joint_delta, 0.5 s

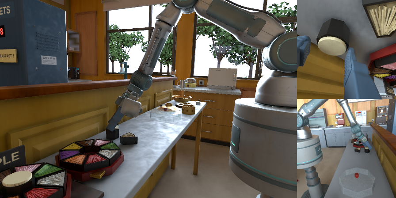R joints 2 52 105 -79 -21 53, 667 68 59, 43 34 -84, -49 87 10, 68. Torso joints 255. Base. Camera 264 743 309, 32 -93 -15, -94 -33 3

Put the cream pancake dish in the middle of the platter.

R501505496512497487484 B500500500
